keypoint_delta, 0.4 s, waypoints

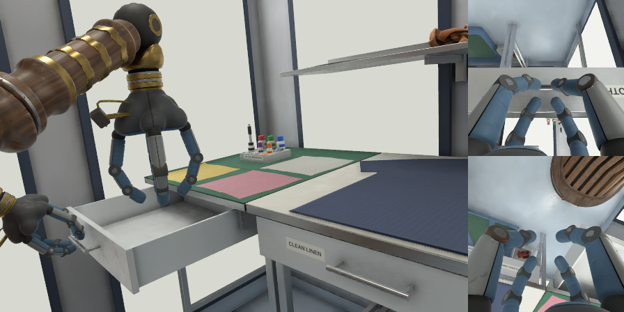R -151 154 611, 0 100 0, -28 0 96, 55, tips 0 -37 179, 37 0 179, 0 37 179, -37 0 179. L -485 339 895, 54 72 44, -84 49 23, 33, tips 0 26 178, 26 0 179, 0 -27 178, -27 0 178. Base. Camera 1083, -2 17 99, 99 11 0

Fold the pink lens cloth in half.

R501500502498500505502500496t500501499i500500501m500500501r500500501 L514423510483514481480525487t500500500i500500500m500500500r500500500
